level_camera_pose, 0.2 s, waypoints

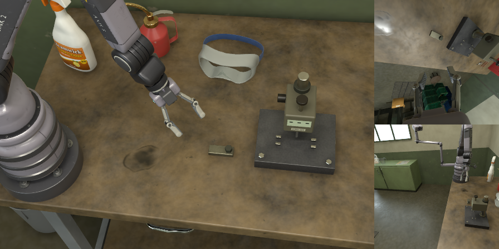R -78 874 609, 42 89 -18, 80 -28 53, 48. Camera 1068, -7 82 56, 100 9 0
R481718402542589482580472553048

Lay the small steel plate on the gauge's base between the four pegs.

R484731407548585480559485579048
